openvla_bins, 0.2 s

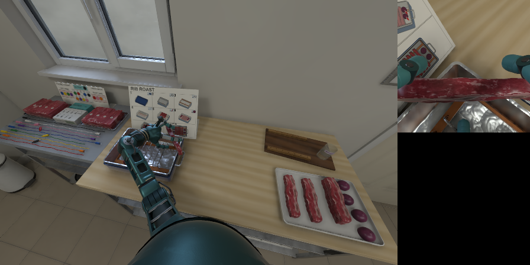R -137 26 766, 70 17 70, 11 93 -34, 107, tips 0 -56 152, 51 29 152, -62 36 152. Base. Head 0 47. Camera 698, 0 -68 -73

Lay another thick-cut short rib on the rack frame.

128 127 127 112 104 149 178 128 128 128 128 128 128 132 126 129 128 128 128 128 128
